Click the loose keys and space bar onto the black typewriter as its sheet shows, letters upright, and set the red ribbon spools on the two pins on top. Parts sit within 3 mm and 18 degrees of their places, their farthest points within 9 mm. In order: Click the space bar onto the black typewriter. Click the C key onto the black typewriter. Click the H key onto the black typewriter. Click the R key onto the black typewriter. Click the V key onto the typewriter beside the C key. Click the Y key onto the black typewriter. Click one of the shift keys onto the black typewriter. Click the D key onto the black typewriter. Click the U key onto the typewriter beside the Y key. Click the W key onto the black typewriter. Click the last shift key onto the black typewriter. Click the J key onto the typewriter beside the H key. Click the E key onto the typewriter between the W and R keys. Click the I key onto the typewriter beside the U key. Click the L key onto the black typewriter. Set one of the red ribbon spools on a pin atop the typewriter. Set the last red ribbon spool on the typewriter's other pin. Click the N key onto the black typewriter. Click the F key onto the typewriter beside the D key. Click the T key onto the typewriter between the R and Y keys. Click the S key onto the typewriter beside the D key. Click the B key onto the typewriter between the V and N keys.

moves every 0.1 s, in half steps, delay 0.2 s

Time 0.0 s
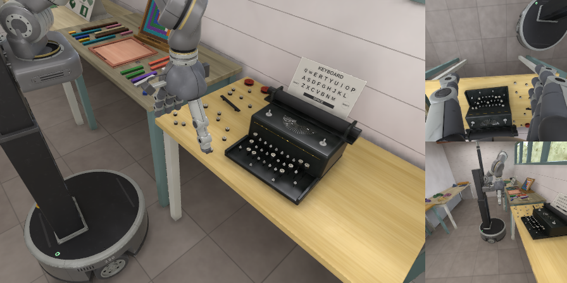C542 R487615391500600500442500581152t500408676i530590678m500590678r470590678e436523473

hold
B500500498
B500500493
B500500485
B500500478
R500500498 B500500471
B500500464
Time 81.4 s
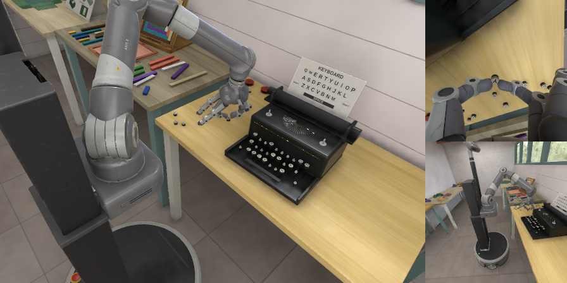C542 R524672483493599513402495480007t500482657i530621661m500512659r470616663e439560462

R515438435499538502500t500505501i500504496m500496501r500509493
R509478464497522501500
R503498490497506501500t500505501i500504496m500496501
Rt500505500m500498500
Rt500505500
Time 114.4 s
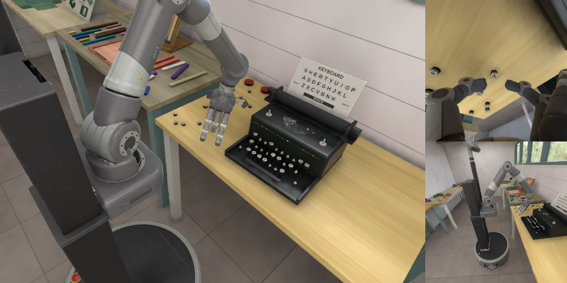C542 R509690482478597494486491401030t500472658i530625657m500525661r470625657e472551443

R498518499t500503500m500494500
R500512500t500503500m500494500
Rt500504500m500495500
Rt500504500m500494500
Rt500504500m500495500
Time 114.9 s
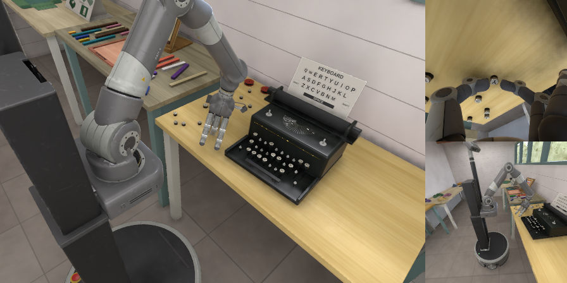C542 R509694482478597494486491401017t500476658i530625657m500516660r470625657e474553445

R500500500500498500500t500505500m500495500
Rt500501499m500498499
Rt500501498i500496503m500497498r500497502
Ri500494505r500495504
Rt500503499i500493506m500496498r500493506
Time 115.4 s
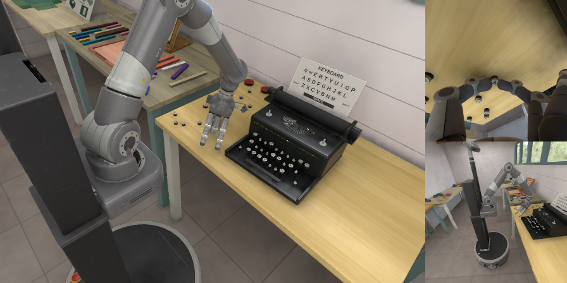C542 R509694482478597494487491401009t500480659i530625657m500512661r470624657e473552445

R498498499t500503499i500493506r500493506
R499488495501498498500i500493505r500492506
R500474488503492499500i500496503r500496503
R500452472507476500500i500497502r500498501
R501436454512458500500i500497502r500498501
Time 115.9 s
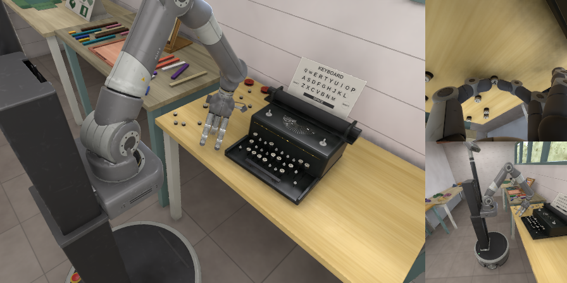C542 R509693481479598494487492401009t500480658i530615665m500512660r470615665e473552444

R501428438516442500500
R503428428516432500500
R505432424517428498500
R506438425518424497500
R509444429518422497500r500499501
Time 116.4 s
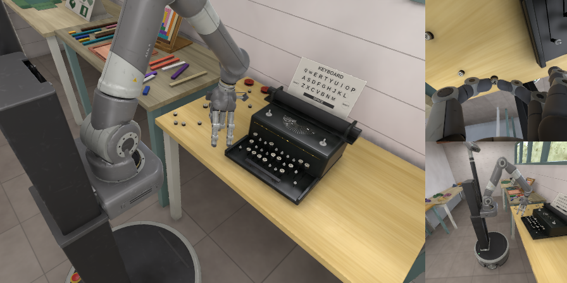C542 R509674466482598498537505407009t500480658i530611668m500512660r470611667e466536420

R511450433515422497500
R514456439514422496500
R517462443515422495500
R519468447515424495500
R523474453513424494500
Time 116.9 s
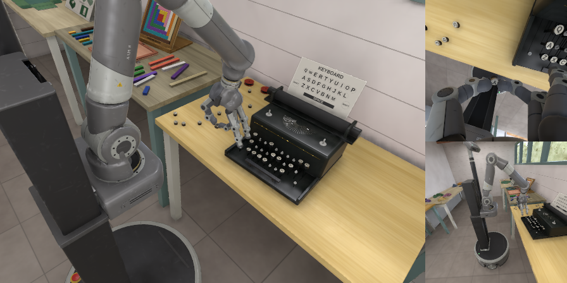C542 R513660447486599503590514460009t500480658i530611668m500512660r470611668e456530402

R527480458512424491500
R528484463512424491500
R531486467512424491500
R537490473510424490500
R540494475510424487500
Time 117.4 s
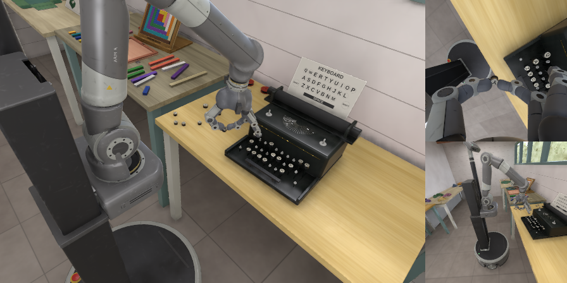C542 R519654436489599507596508525009t500480658i530611668m500512660r470610668e452529397

R544496479510424487500
R547496483510422487500
R553498489511420485500
R558500492510418483500
R564500498508416482500
